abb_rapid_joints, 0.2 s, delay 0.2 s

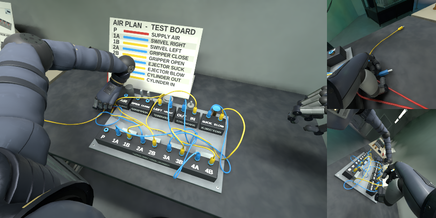R joints 120 61 -122 105 -16 55 92, 454 -152 215, 5 42 -90, -18 89 41, 13, tips 17 27 106, 17 67 108, 6 43 74, -10 40 66, -22 39 60. L joints 96 51 -129 74 -82 100 25, 447 498 -12, 1 38 -93, 100 -3 0, 13, tips 17 -27 107, 17 -67 108, 6 -44 75, -10 -40 66, -21 -39 60. Torso joints 677. Base. Head 26 49. Camera 121 34 523, 59 29 -75, 44 -90 0
T_ROB_R: MoveAbsJ [119.7,61.0,-121.8,105.1,-16.5,55.4,91.5], vmax, fine, tool0;
T_ROB_R: g_MoveTo 13.2;
T_ROB_R: Set_thumb [17.3,26.9,106.1];
T_ROB_R: Set_index [17.3,67.1,107.9];
T_ROB_R: Set_middle [6.1,43.3,74.2];
T_ROB_R: Set_ring [-10.0,40.2,65.8];
T_ROB_R: Set_little [-21.5,38.8,59.8];
T_ROB_L: MoveAbsJ [95.6,50.7,-129.3,74.1,-82.3,99.7,25.1], vmax, fine, tool0;
T_ROB_L: g_MoveTo 13.0;
T_ROB_L: Set_thumb [17.2,-27.3,106.7];
T_ROB_L: Set_index [17.3,-66.8,107.7];
T_ROB_L: Set_middle [6.5,-43.7,74.6];
T_ROB_L: Set_ring [-10.1,-40.0,66.3];
T_ROB_L: Set_little [-21.5,-39.4,59.5];
Set_torso [676.7];
Set_base [0.0,0.0,0.0];
Set_head [25.9,48.8];

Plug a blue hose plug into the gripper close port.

T_ROB_R: g_MoveTo 13.1;
T_ROB_R: Set_thumb [17.3,26.8,106.1];
T_ROB_R: Set_index [17.2,66.8,107.9];
T_ROB_R: Set_middle [6.0,43.4,74.4];
T_ROB_R: Set_ring [-10.0,39.9,65.3];
T_ROB_R: Set_little [-21.3,38.8,59.9];
T_ROB_L: MoveAbsJ [95.3,50.6,-129.3,73.9,-82.3,99.4,25.1], vmax, fine, tool0;
T_ROB_L: g_MoveTo 6.2;
T_ROB_L: Set_thumb [17.2,-32.3,106.7];
T_ROB_L: Set_index [17.2,-61.8,107.7];
T_ROB_L: Set_middle [6.5,-43.8,74.7];
T_ROB_L: Set_ring [-10.2,-39.9,66.3];
T_ROB_L: Set_little [-21.1,-38.7,58.9];
